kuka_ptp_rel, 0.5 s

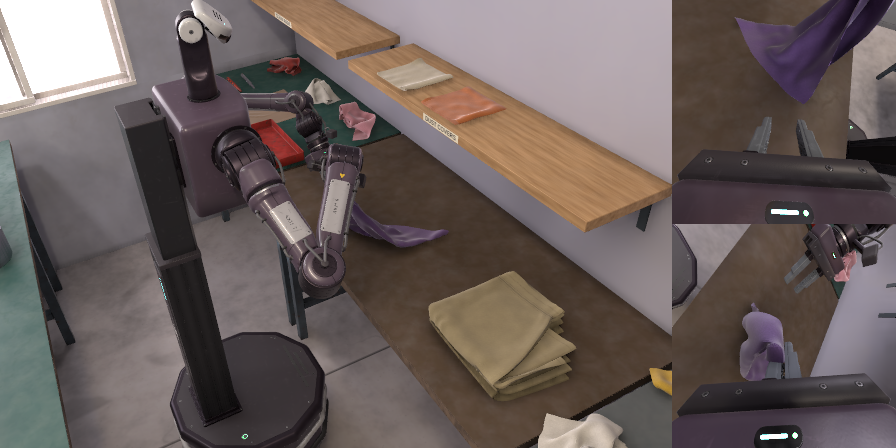R joints 10 59 -6 144 -72 -16 5, 385 -117 210, 43 55 -72, 54 49 69, 2. L joints 35 54 -48 113 -62 -4 -129, 426 78 91, 10 -64 -76, -98 -20 4, 36. Torso joints 717. Base. Camera -266 -1442 1176, 33 74 -59, 89 -45 -7

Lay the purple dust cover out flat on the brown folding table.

R: GRIP(0.0)
L: PTP_REL {A1 3.97, A2 -9.37, A3 -6.93, A4 -8.47, A5 -4.30, A6 3.77, A7 -14.61}
